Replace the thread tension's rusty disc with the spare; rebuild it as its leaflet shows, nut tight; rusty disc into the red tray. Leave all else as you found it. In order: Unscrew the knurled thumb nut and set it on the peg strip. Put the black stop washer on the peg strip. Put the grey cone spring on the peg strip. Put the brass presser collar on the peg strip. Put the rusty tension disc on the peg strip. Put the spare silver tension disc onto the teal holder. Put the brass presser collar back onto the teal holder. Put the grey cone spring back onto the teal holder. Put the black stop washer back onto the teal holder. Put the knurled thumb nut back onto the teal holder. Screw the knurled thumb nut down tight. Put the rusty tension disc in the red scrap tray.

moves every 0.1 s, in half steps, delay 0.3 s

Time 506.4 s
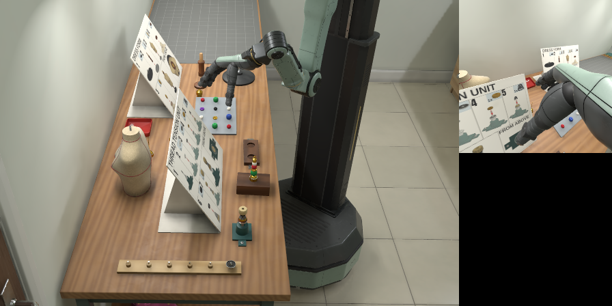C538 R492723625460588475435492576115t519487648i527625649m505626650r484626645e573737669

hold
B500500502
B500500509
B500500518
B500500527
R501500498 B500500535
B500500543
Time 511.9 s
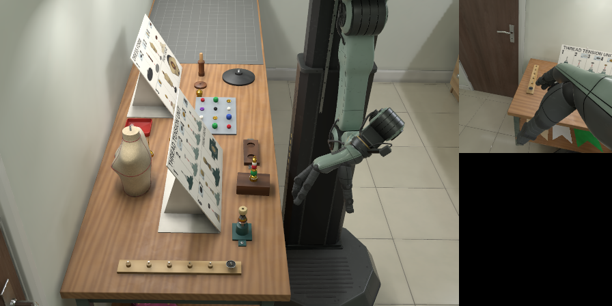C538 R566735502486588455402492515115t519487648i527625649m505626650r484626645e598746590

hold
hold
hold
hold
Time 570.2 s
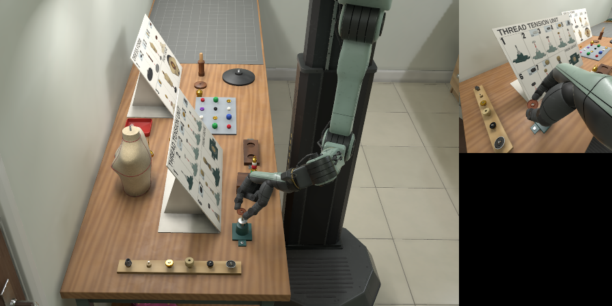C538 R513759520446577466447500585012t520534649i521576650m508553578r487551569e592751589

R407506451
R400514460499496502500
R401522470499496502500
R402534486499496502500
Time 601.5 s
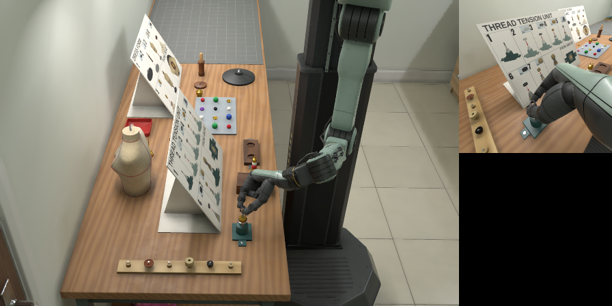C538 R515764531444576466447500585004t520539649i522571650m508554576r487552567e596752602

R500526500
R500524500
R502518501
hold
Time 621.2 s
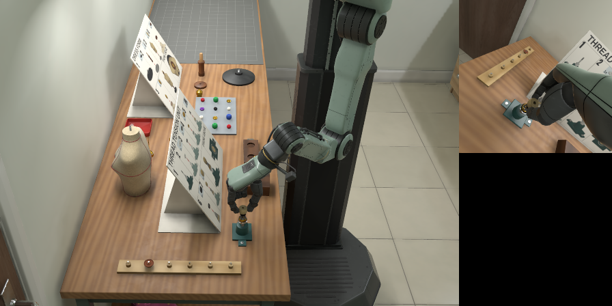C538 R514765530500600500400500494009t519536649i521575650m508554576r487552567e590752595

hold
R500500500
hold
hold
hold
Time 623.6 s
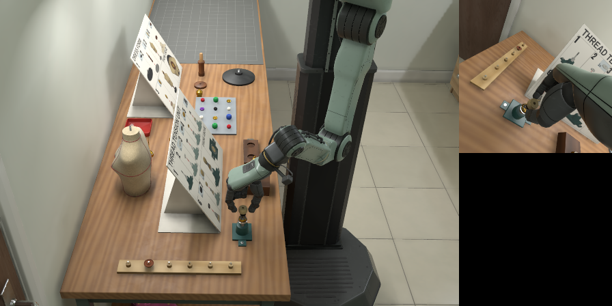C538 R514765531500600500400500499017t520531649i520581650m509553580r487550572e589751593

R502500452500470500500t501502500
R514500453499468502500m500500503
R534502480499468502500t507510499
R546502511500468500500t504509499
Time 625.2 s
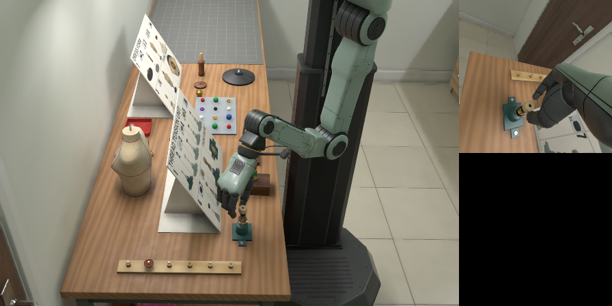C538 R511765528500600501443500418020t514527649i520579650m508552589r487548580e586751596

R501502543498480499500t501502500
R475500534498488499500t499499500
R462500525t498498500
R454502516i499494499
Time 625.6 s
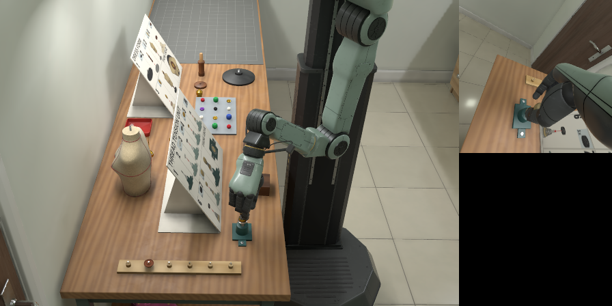C538 R519765529499600501463500407015t521533648i520580650m508553589r487548580e588752598

R461504489i499490498
R478500465i500492499
R506498460i500499500
R529500469
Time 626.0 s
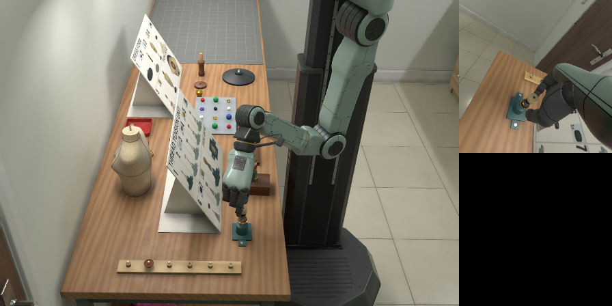C538 R512765534500600499469499405018t520532648i520586651m508553589r487548580e583751597

R540500479
R544500487t507506500i500501500
R538502512t509511499
R523502536t506510499
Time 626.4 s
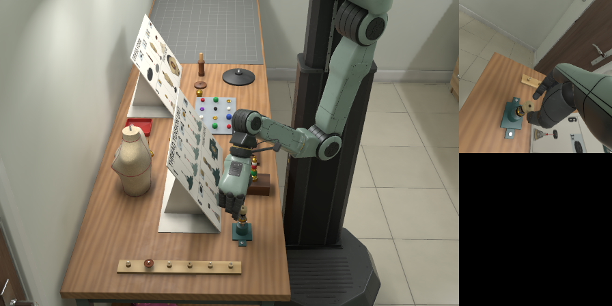C538 R511765527500600500469500405020t514526649i520580650m508552589r487548580e581751594

R496500539t501502500
R472500532t498499500
R459500522
R455502515t498498500i499494499
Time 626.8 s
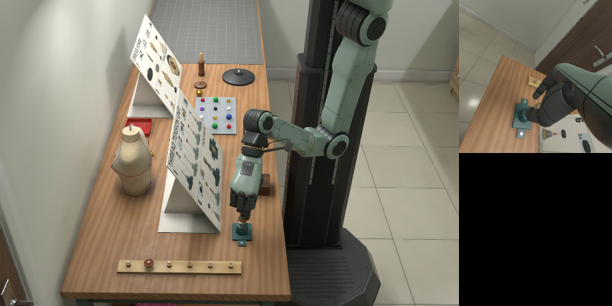C538 R519765529500600500468500405014t522533648i520580650m508553589r487548580e587752598

R464502489i499490499
R478500462i500492499
R505498459i500498500
R528500471i500501500
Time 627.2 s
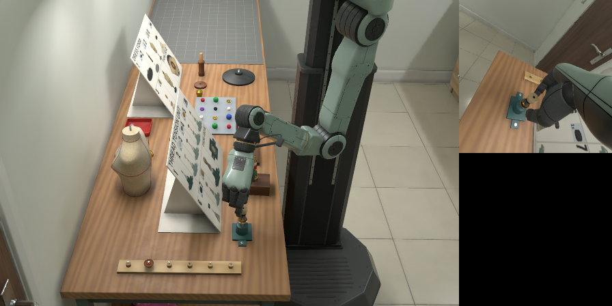C538 R512765534500600499469500405018t520532648i520586650m508553589r487548580e584751597

R540500479
R544500487t507505500
R539502511t510510500
R523502536t507510499
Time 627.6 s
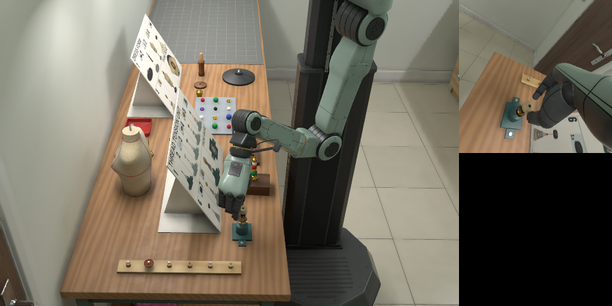C538 R511765527500600500468500405020t513527649i520580650m508552589r487548580e581751595

R495500541t501503500
R473500530t498499500
R462500522
R455502515i499494499
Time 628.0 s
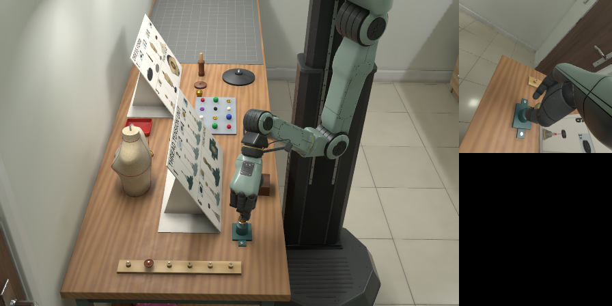C538 R519765529500600500468500405014t522533649i520580650m508553589r487548580e587752598

R461502489i500490499
R477500464i500491499
R506498460i500498500
R529498469i500501500
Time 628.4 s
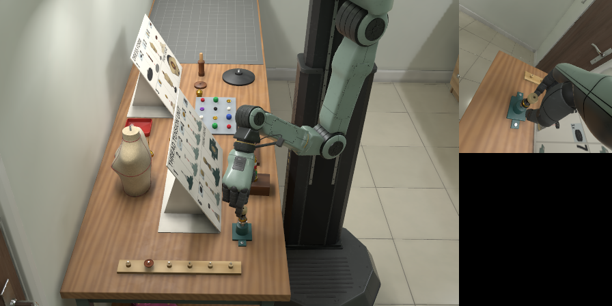C538 R512766534500600499469500405018t520532649i520586651m508553589r487548580e584751597

R541500478
R544500487
R538502512t509510499
R523502536t505510499
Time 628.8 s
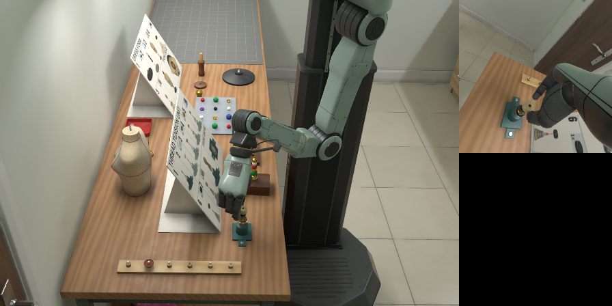C538 R511765527500600500468500405020t514527649i520579650m508552589r487548580e581751595

R496500539t501502500
R473500530t499499500
R459500522t498498500
R454502516
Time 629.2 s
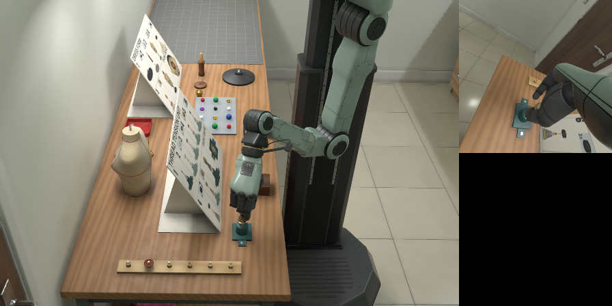C538 R519766530500600500468500405014t521533648i520580650m508553589r487548580e588752598

R461502489i499490498
R477500464i500491498
R505500459i500498500
R528500468i500501500
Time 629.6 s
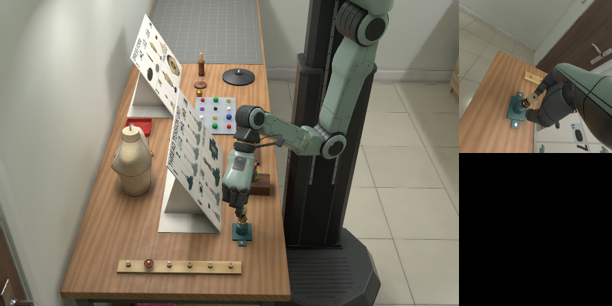C538 R512766534500600499469500405018t520532648i520586651m508553589r487548580e584751597

R541500478
R544500487t507505500i500501500
R538500512t510510500
R526502536t506510499
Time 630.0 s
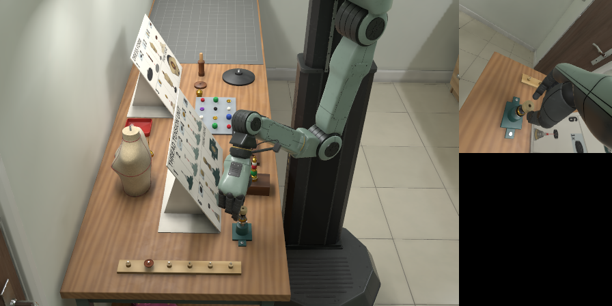C538 R511766527500600500468500405020t513527649i520580650m508552589r487548580e581751595

R496500539t501503500
R472500532t499499500
R459500522t498498500
R455502515
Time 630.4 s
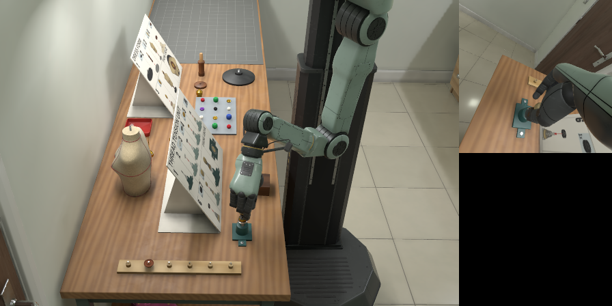C538 R519766530500600500468500405014t521533649i520580650m508553589r487548580e588752598

R464502489i500489499
R478500462i500491499
R505500459i500498500
R527500470i500501500
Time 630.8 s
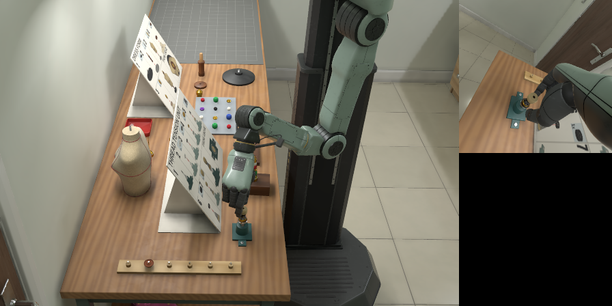C538 R512766534500600499469500405018t520532649i520586650m508553589r487548580e584751597

R540500479i500502500
R543500482t507505500
R528500485t509510499
R510502490t506511499
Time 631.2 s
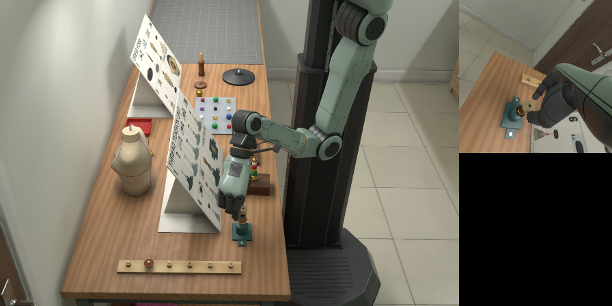C538 R511766527500600500468500405019t514527649i520579650m508553589r487548580e581751595

R500502497t503507499
Rt500502500
Rt498499500
Rt497498500
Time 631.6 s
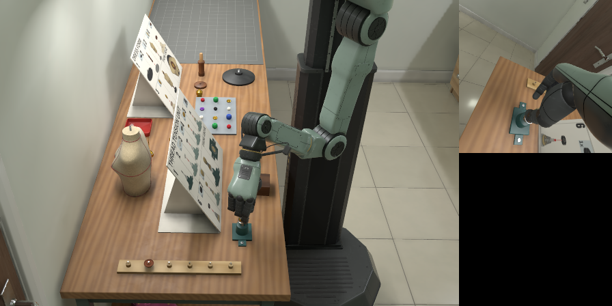C538 R517766524500600500468500405015t521532648i521580650m508553589r487548580e584751596

R507500515t497498500
R515500540t497498500
R506500546
R485500534t500499500
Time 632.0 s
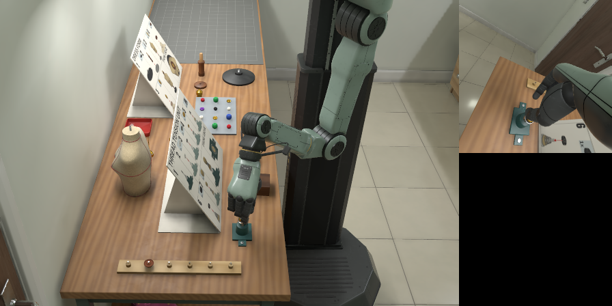C538 R517766524500600500468500405013t522534648i521580650m508553589r487548580e584751596

R468500521
R453500521
R455502505i499492499
R467502474i500490499
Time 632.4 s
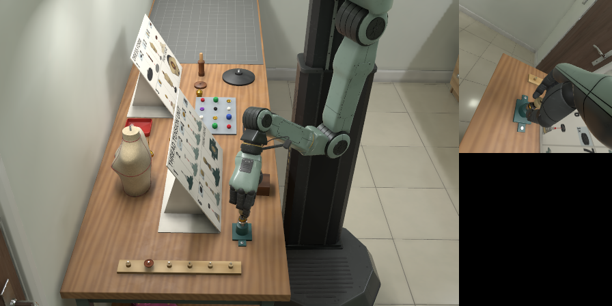C538 R518766532500600499469499405017t519532648i521584650m508553589r487548580e588752599

R493498458
R520498462i499500500
R536500474i500501500
R541500480
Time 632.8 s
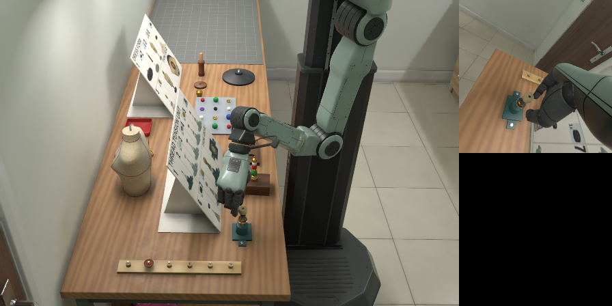C538 R509766532501600500468500405015t519532648i520580650m508552589r487548580e581751596

R541502498t508508500i500501500
R535502527t508511500
R511502540t503506500
R483500534t500501500
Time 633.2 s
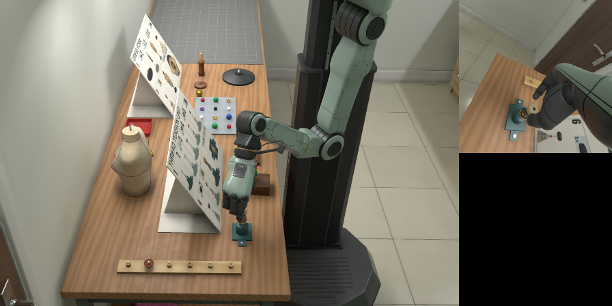C538 R515766526500600500468500405024t514523649i520580650m508553589r487548580e583751595

R464500526t498498500
R455500522
R472502505i499491499
R504502478i500490499
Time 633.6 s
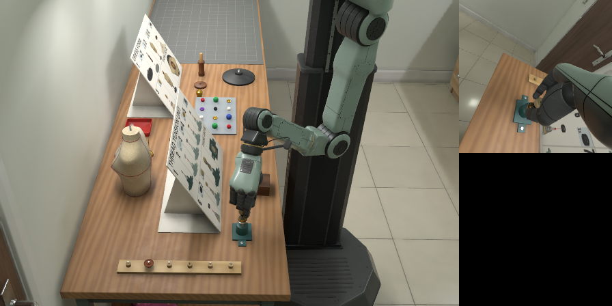C538 R518766532500600499469499405015t521534649i521583650m508553589r487548580e588752599

R515500472i501492499
R512498484i500494499
hold
Ri500498499
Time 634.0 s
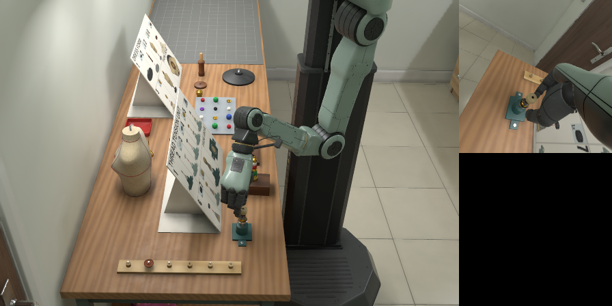C538 R513766532500600500468500405016t520531649i520582650m508552589r487548580e584751597

Ri500499499
R487500498i499500500
R467500494i499501500
R477500488i499502500
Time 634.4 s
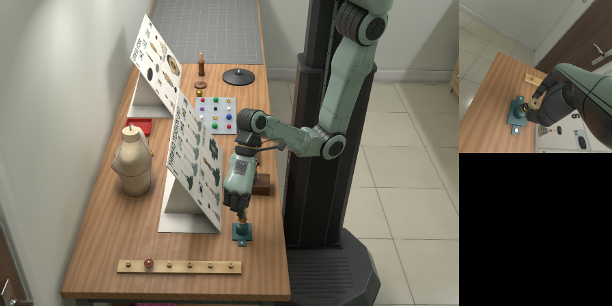C538 R514766530500600500468500405014t520531649i521578650m508552589r487548580e584751597

R506500482i500503500
R532498479
R544500480t503504500
R542500496t507508499
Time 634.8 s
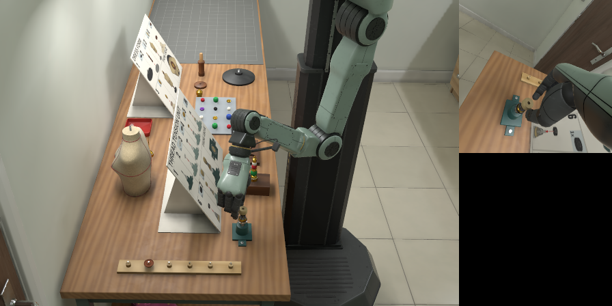C538 R510766529500600500468500405016t519531649i520578650m508553589r487548580e580751595

R533500526t508511499
R510500541
R484500536t500501500
R467500525t499498500
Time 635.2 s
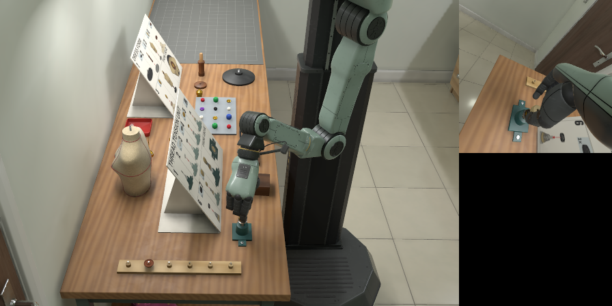C538 R517766526500600500469500405019t518529649i521581650m508553589r487548580e585751596

R455502522
R450502504t499499500i498493499
R460500476i498489499
R488498462
